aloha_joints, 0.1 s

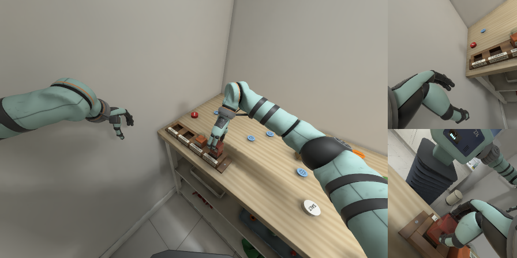R joints 80 32 -50 69 -117 127 50, 499 -60 102, 0 -1 -100, -77 64 -1, 38, tips 13 13 104, 17 63 105, 3 64 105. L joints 70 88 -48 125 96 -87 85, 485 277 177, 0 0 -100, -100 0 0, 57, tips 13 -5 105, 18 -74 106, 3 -74 105. Torso joints 226. Base. Camera 159 7 495, 73 5 -68, 6 -100 -1
[1.230, 1.533, -0.843, 2.185, 1.668, -1.525, 1.485, 0.70, 0.013, -0.005, 0.105, 0.018, -0.074, 0.106, 0.003, -0.074, 0.105, 1.391, 0.560, -0.867, 1.202, -2.043, 2.216, 0.868, 0.47, 0.013, 0.013, 0.104, 0.017, 0.063, 0.105, 0.003, 0.064, 0.105, 0.226, 0.000, 0.000, 0.000]

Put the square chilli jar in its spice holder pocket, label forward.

[1.229, 1.534, -0.843, 2.186, 1.667, -1.524, 1.485, 0.70, 0.013, -0.005, 0.105, 0.018, -0.074, 0.105, 0.003, -0.075, 0.105, 1.383, 0.557, -0.863, 1.205, -2.042, 2.207, 0.873, 0.29, 0.016, 0.047, 0.093, 0.017, 0.042, 0.099, 0.003, 0.052, 0.102, 0.226, 0.000, 0.000, 0.000]
